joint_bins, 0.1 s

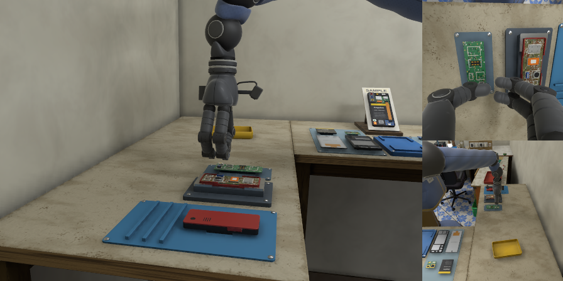R joints 124 36 -122 112 -65 23 78, 717 -166 44, 0 10 -99, 8 99 10, 6, tips 0 -15 159, 15 13 161, -15 13 160. Torso joints 462. Camera 573 552 251, 22 -95 -23, -97 -22 1

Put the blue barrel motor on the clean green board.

128 124 130 129 129 128 119 10 128 128 128 128 128 128 128 128 128 128
